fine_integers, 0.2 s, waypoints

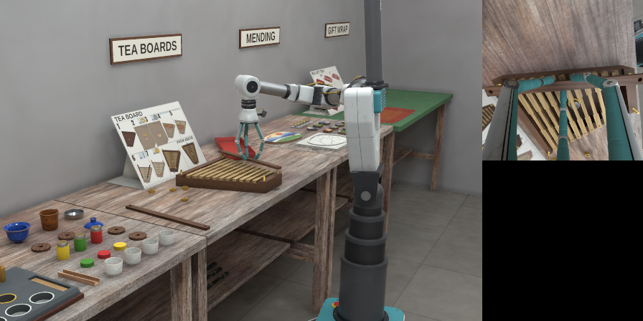R 519 -258 80, 0 0 -100, -46 89 0, 34, tips 0 -27 200, 26 11 200, -12 9 200. Base. Camera -212 1920 687, 32 -91 -26, -94 -33 1
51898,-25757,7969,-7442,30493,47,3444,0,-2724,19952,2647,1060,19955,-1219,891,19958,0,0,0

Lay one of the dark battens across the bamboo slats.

51776,-26155,7833,-7433,30508,46,1947,0,-2547,19911,2177,1331,19898,26,154,19451,4,2,0
